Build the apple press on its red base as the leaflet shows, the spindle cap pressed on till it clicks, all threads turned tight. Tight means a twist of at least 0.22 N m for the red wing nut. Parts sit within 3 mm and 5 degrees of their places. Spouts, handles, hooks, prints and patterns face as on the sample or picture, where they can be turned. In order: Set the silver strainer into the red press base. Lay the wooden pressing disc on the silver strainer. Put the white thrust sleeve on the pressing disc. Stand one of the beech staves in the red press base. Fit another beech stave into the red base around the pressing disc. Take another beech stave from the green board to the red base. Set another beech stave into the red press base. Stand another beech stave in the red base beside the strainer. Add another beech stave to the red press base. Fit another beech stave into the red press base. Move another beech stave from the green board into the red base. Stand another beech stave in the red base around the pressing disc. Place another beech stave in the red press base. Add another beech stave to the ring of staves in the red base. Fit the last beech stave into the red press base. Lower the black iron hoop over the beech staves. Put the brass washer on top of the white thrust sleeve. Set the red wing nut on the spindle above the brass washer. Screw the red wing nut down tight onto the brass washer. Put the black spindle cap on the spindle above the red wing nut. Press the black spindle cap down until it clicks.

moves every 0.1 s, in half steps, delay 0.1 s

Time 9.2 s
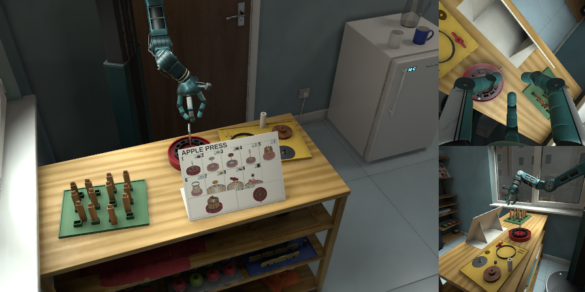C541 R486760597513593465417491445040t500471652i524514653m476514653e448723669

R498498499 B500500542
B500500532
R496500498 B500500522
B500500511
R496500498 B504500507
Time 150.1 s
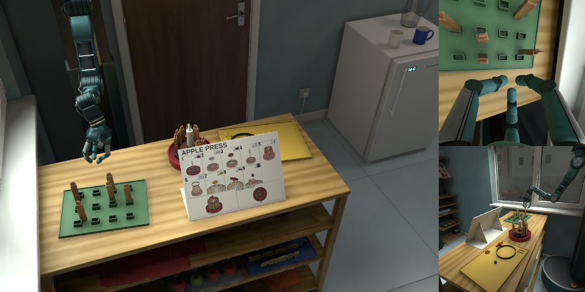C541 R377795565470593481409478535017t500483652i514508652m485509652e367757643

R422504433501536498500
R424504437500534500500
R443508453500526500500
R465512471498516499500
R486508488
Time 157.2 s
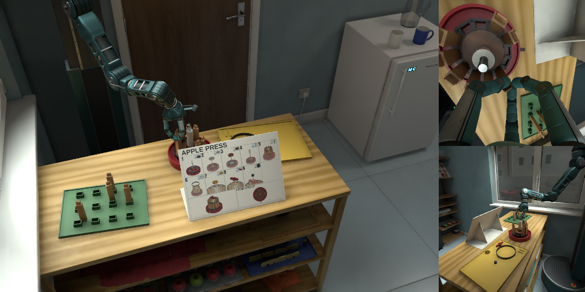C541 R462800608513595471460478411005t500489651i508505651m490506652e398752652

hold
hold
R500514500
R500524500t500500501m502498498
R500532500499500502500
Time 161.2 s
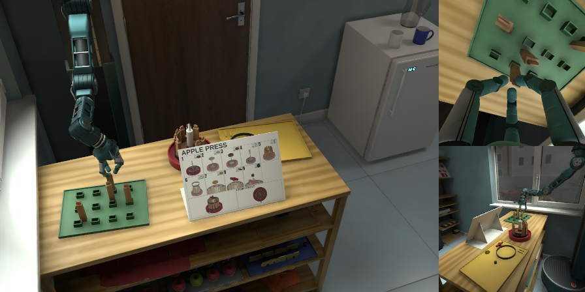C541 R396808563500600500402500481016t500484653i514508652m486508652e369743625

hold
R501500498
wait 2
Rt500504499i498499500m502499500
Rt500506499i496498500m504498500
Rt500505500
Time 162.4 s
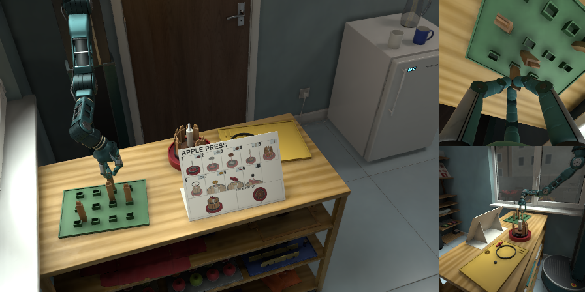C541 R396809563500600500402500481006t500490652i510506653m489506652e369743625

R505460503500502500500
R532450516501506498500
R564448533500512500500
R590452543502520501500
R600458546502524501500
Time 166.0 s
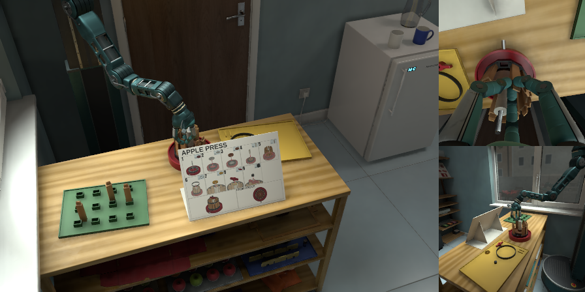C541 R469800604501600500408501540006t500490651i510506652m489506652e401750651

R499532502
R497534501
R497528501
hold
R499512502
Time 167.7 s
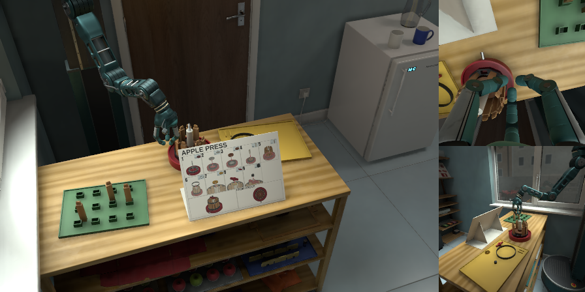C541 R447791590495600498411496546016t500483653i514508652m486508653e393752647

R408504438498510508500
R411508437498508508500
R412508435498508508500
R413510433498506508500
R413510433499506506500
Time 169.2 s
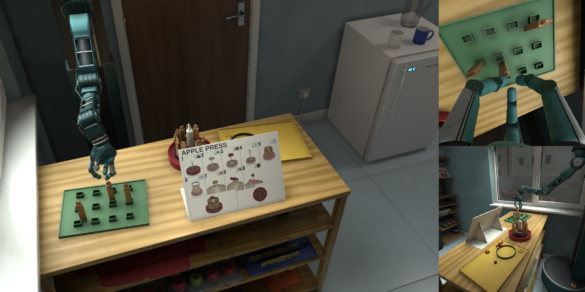C541 R393798549482598497418487556016t500483653i514508652m486508653e374743625

hold
R503514499
R501528498500498500500
R501538498
R501538498499498502500
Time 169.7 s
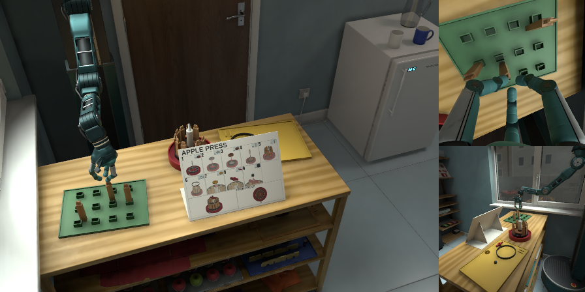C541 R394803549482598497418487556016t500483653i514508652m486508653e374742625

R502536501
R501530503
R499518502
R500508500
hold
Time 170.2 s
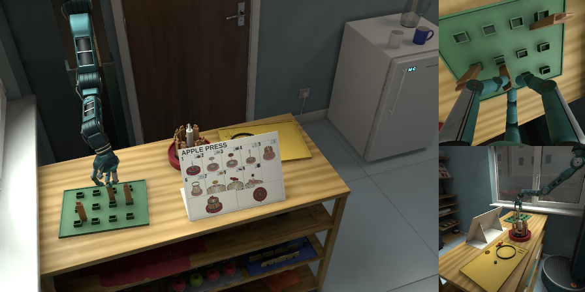C541 R394809549482598497418486555016t500483653i514508652m486508653e375742625

R500500500
Rt500503500i498499500m503498500
Rt500506500i496498500m505497500
hold
Ri496498501
Rt500502499i498499499m503498498
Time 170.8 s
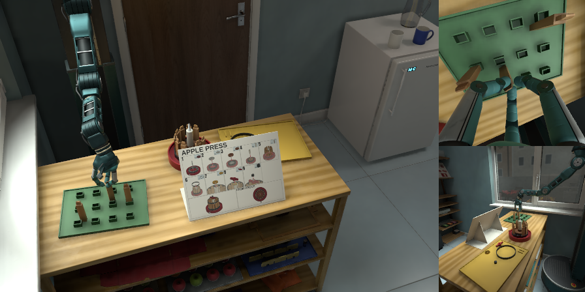C541 R394809549482598497418486555008t500488653i511506653m490506653e375742625

hold
R500496500t500504498i498499498m505497498
R500480500
R502456501
R515428505500494500500t500503499
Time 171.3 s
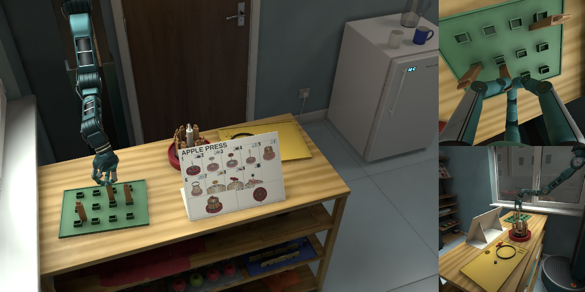C541 R394805549482598497418486555005t500489652i508505651m490506653e374743625

R531412514500486500500
R556414526500474500500
R576428536499466502500
R589442545499460502500
R592452549500460500500
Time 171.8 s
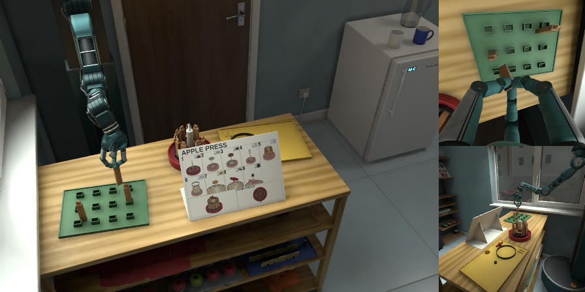C541 R409785556482598491407486535005t500489653i508505651m490506653e381743628

R593458552500460500500
R592460553500460500500
R594464557500460500500
R595466560503460499500
R594468561503460499500
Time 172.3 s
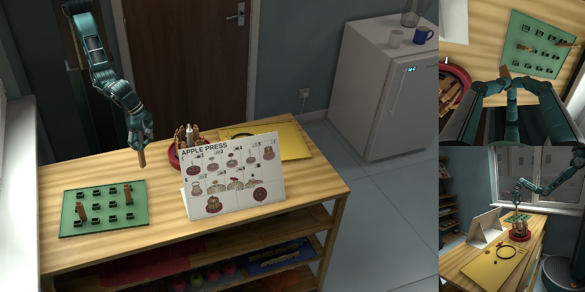C541 R433775571486598485401486500005t500489653i508505651m490506653e392742631

R594470563502460501500
R593474565500462500500
R592474567503462499500
R590478570503462499500
R589480572503460499500
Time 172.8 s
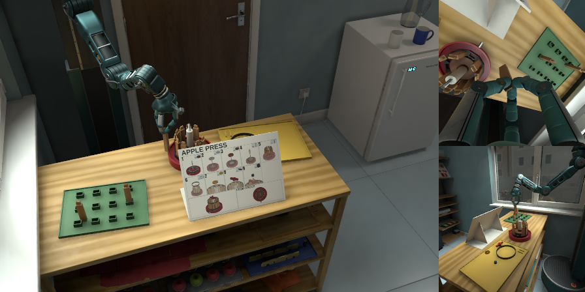C541 R456768588492598482407486466005t500489653i508505651m490506653e404738636

R585488575502460501500
R584494574502460501500
R579502574503460499500
R573510573503460499500
R566524574503460499500
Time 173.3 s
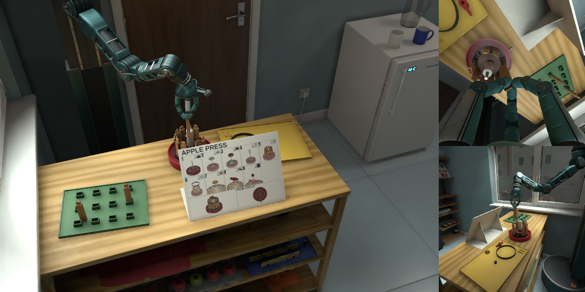C541 R479768609498598482428486432005t500489653i508505651m490506653e416732643

R560536573500460500500
R549554567500460500500
R540570563501460498500
R525586553501464498500
R512592542501468498500
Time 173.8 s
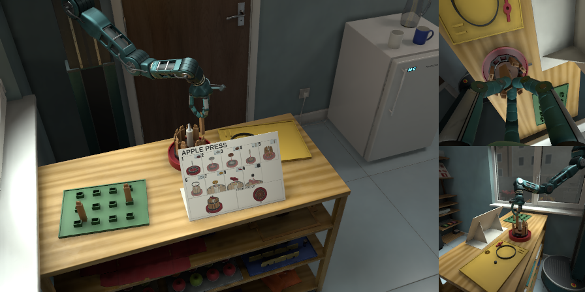C541 R489783624504598483452487413005t500489653i508505651m490506653e421732650

R503578524501478498500
R501554512499488497500
R498528504
hold
hold
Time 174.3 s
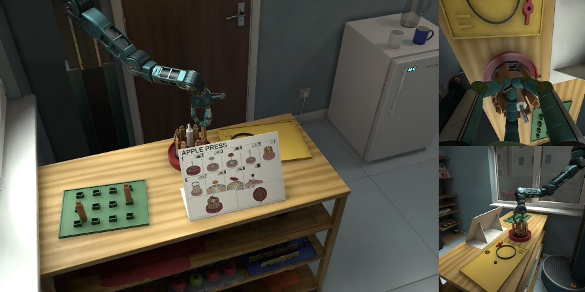C541 R490795628507598483462487409005t500489653i508505651m490506653e420734652

hold
hold
R491508500499496502500
R484516501498494504500
R486518502
R494514499
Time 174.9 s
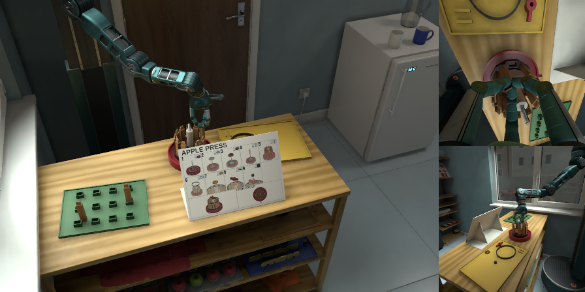C541 R487798628506598482464485408005t500489653i508505651m490506653e419735653

R498512499
R500510500
R502506501
hold
hold
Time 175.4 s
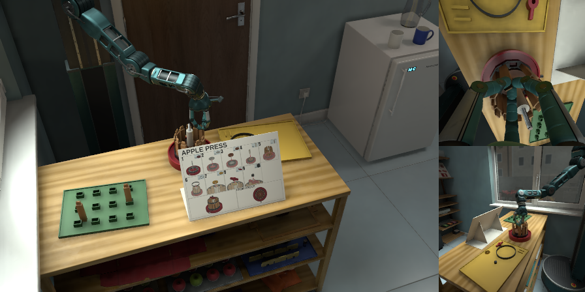C541 R487800628506598482464485408005t500489653i508505651m490506653e420735653

R498514499
R498524499
R498530499
R497532501501500498500
R498526499
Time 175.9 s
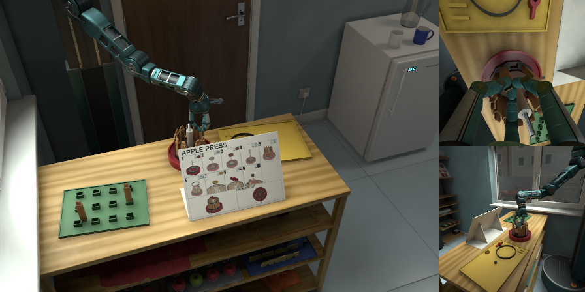C541 R487804628507598482464486408004t500490652i508505651m490506653e420735652

hold
hold
R500506500501500503500m503498498
R500500500t500501500m501499500
R500498500t500499500i501500500m499500500
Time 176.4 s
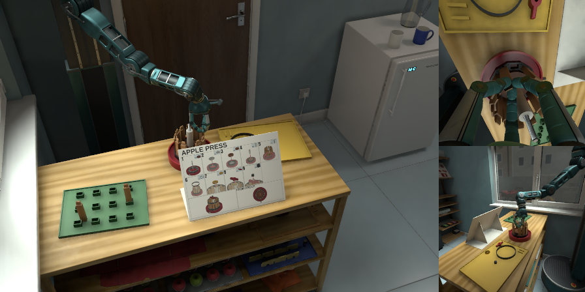C541 R487804628506598482464486408005t500490652i508505651m490506653e420735652

Rt500498500i501501500m499501500
Rt500498500i502501500m498501500
Rt500497500i503502500m498501500
Rt500496500i503502500m497502500
Rm497502500
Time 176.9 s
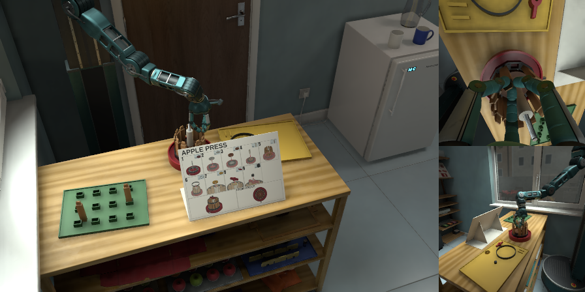C541 R487803628506598482464486408011t500486652i511506651m487507653e420735652

Rt500498500i502501501
Ri502501501m499500499
Ri502501501
hold
Ri501501501
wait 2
R500480500
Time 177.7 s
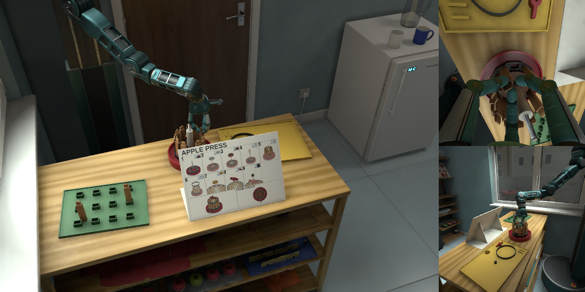C541 R487803628506598482464486408017t500484652i514508652m485508652e420735652

R496456498
R488428487503508499500
R476412477508516497500
R460410455513524497500
R445420441517528497500
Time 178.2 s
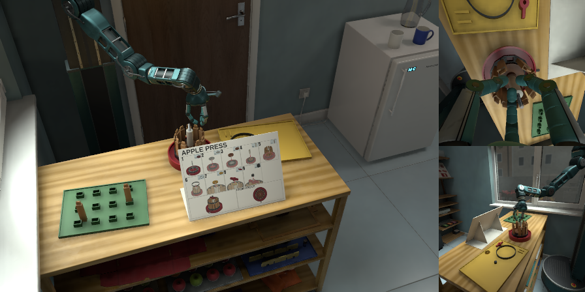C541 R483786623507599486455491411017t500484652i514508652m485508652e416737650

R434434426518532496500
R430446422516534495500
R426454420516532495500
R426458420514530494500
R425460417513530493500
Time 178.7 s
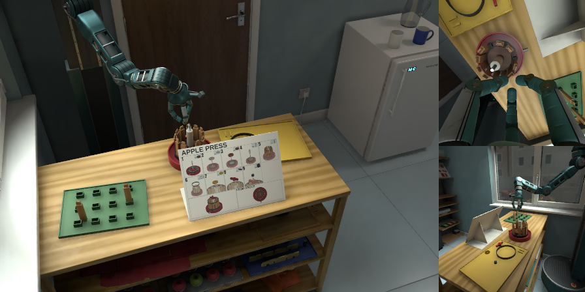C541 R464771602510599500430507429017t500484652i514508652m485508652e405737637

R424462416512530495500
R424462415512528495500
R424464415511528492500
R426466415509526491500
R426464415509526491500
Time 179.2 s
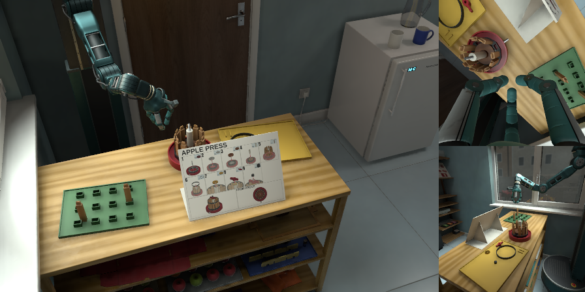C541 R446762582517598506417517447017t500484652i514508652m485508652e393733623

R425462417509526491500
R425464417506526492500
R425464417505526491500
R425464417505524489500
R426466420505524489500
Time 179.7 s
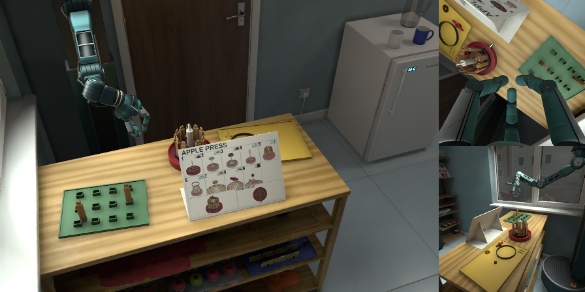C541 R428753561527596508409528468017t500484652i514508652m485508652e380723611

R431472424505524491500
R446482439504520493500
R463490459503514495500
R481496479502508496500
hold
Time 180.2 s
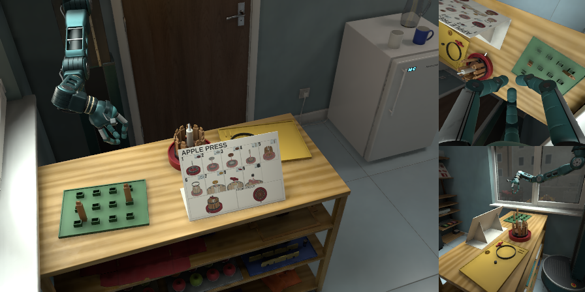C541 R416748547534594507408534483017t500484652i514508652m485508652e371712604

hold
hold
hold
R500506500
R500516500e500516500
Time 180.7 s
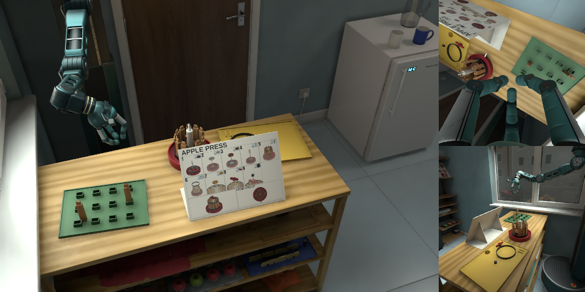C541 R416749547534594507408534484017t500484652i514508652m485508652e371712605

R500528500e500530500
R500540500e500542500
R501546498e500546500
R500558500e501552503
R500558500e501552503
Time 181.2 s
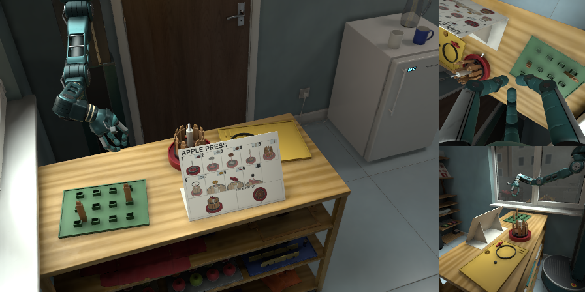C541 R416760547534594507408534484017t500484652i514508652m485508652e371723605

R500554500e499550502
R500548500e500548500
R500546500e500548500
R500548500e500550500
R500548500e500550500
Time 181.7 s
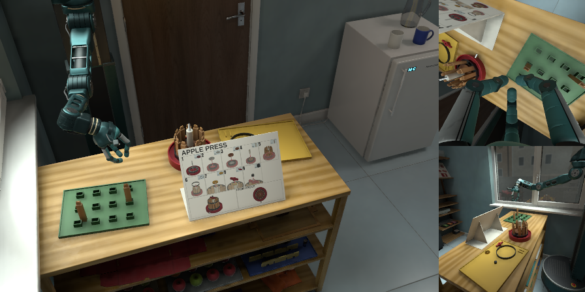C541 R416773547534594507408534484017t500484652i514508652m485508652e371735605

R500546500e500548500
R500546500e500548500
R500546500e500548500
R500550500e499550502
R500548500e500550500
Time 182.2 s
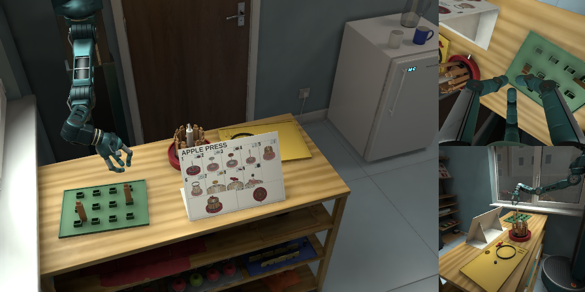C541 R416785547534594507408534484017t500484652i514508652m485508652e371748605

R500548500e500550500
R500546500e500550500
R500542500e500548500
R500534500e500544500
R500522500e500530500
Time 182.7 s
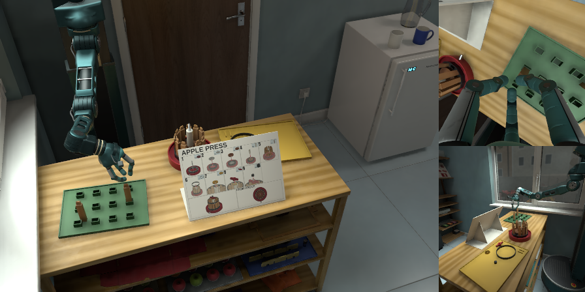C541 R416796547534594507408534484017t500484652i514508652m485508652e371760605

R500510500
hold
hold
hold
hold
R500516500
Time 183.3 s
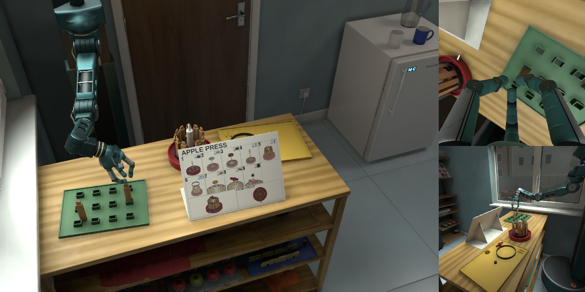C541 R416797547534594507408534484017t500484652i514508652m485508652e371761604

R499530502497500501500
R500540504
R501540503
R500538500
R500534500
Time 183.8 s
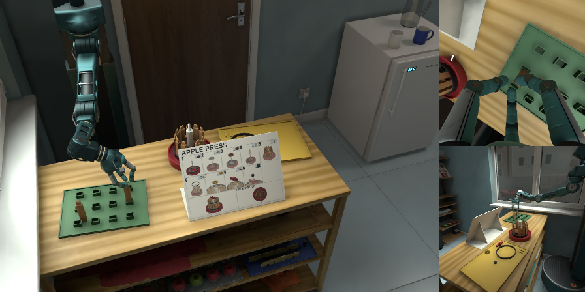C541 R416805547533594506407534483017t500484652i514508652m485508652e371765606

R500520500
hold
hold
Rt500503500i498499500m502499500
Rt500505500i496498500m504498500
Rt500505500i496497500
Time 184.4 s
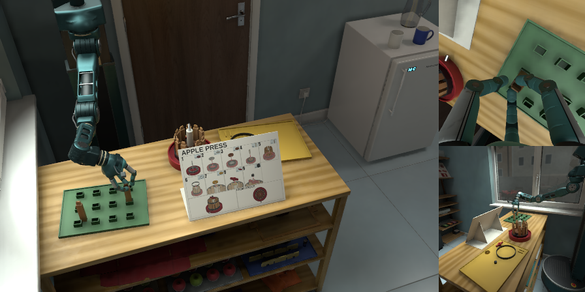C541 R416809547533594506407534483014t500485653i514508653m486508652e371766606

Ri496498500m504498500
Rt500502499i497498499m503498499
Rt500502499i496498498m503498498
R500498500t500502499
R500480500
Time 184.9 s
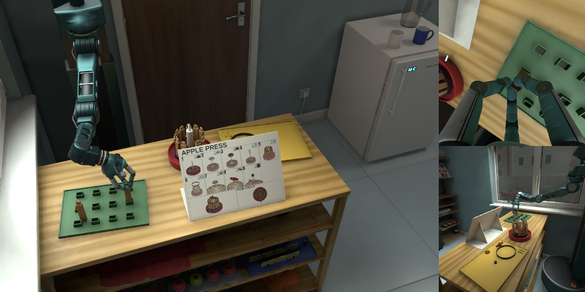C541 R416809547533594506407534483006t500490652i510506653m489506652e371766606

R504460504m503498499
R525450526
R552452553
R571456572500502500500
R578460576
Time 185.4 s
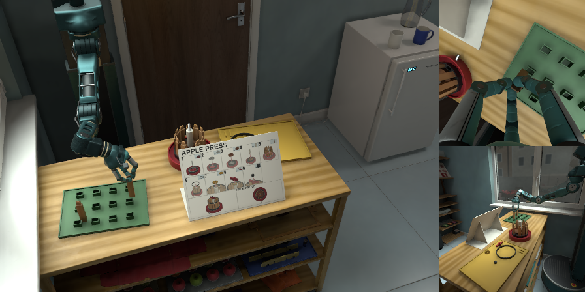C541 R422799554533594505407534483006t500491651i510506653m489506653e376773611

R581464575501502498500
R582466573
R585472575
R588478574502502501500
R590486570
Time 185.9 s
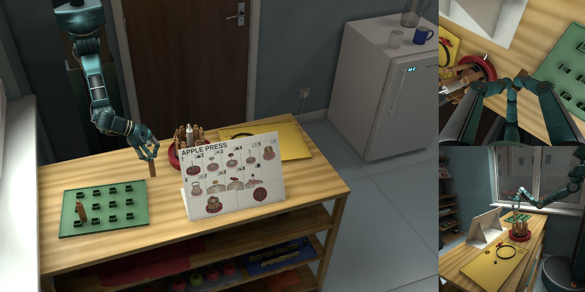C541 R443790574534594505407534485006t500491651i510506653m489506653e388780619

R593492569
R594502568501500498500
R592508567
R589514563501502498500
R582520560
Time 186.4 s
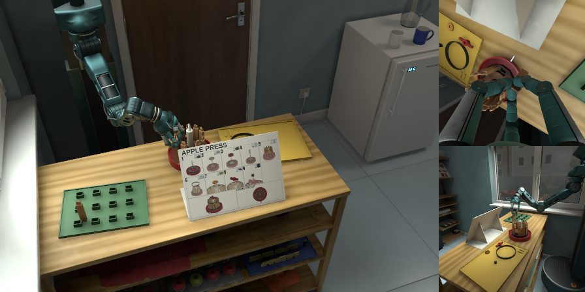C541 R467790591534594505407534486006t500491651i510506653m489506653e402783629

R559526543500502500500
R535528524
R515518510
hold
hold
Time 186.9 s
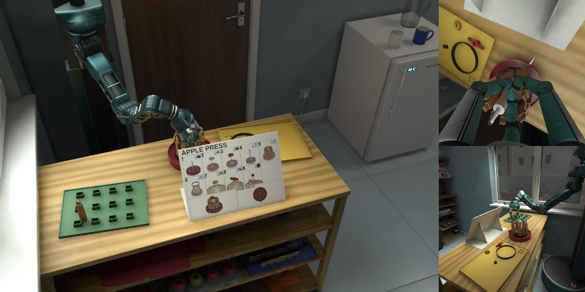C541 R478795599534594505407534487006t500491651i510506653m489506653e405785635

hold
R498504508500502500500
R498508517
R498512521502502501500
R497510519504504502500
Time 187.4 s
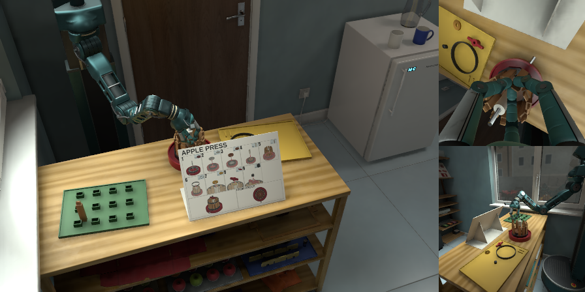C541 R477797602534594505407534488006t500491651i510506653m489506653e405787637

R496512512
R498510504
R500510500
R500510500
R500508500
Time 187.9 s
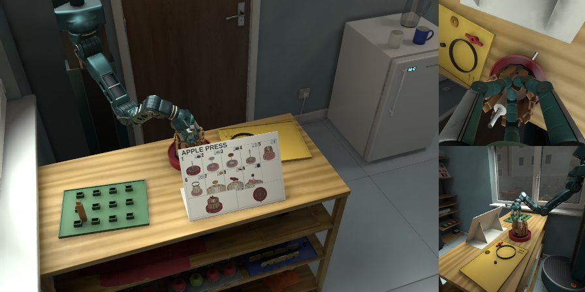C541 R477799604533594505406534490006t500491651i510506653m489506653e404789638

hold
hold
R498504499501500494500
R498504499501500485500
R496506500503500477500
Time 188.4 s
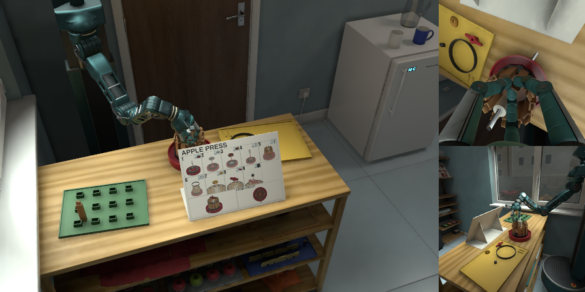C541 R477800604536593506407536490006t500491651i510506652m489506653e402790639

R494506499503500472500
R494506499504500471500
R495506497503500468500
R496506498503500468500
R495508497504500471500
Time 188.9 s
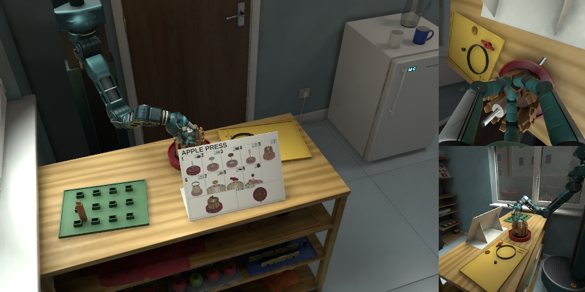C541 R477800603558581508419559491007t500490652i510506652m489506653e393798642

R496512498502500479500
R498518499503500486500
R502526501501500494500
R503530499
R503526499
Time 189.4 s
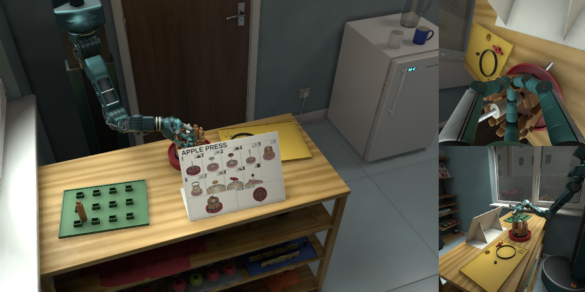C541 R476802603569572509429570492007t500489653i510506652m489506652e389802645

hold
hold
R500496500
R498478499t500501499i499499499m501499499
R493456492499504502500t500497500i502501500m499501500
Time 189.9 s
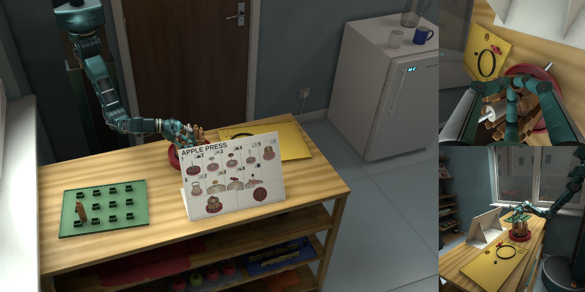C541 R476803603569572509428569493007t500489652i510506652m489506653e389802645

R479444480497508505500t500494500i504502500m497502500
R453446460495514513500
R433456441494522521500t500497500
R420468432494526526500
R415476432495528527500
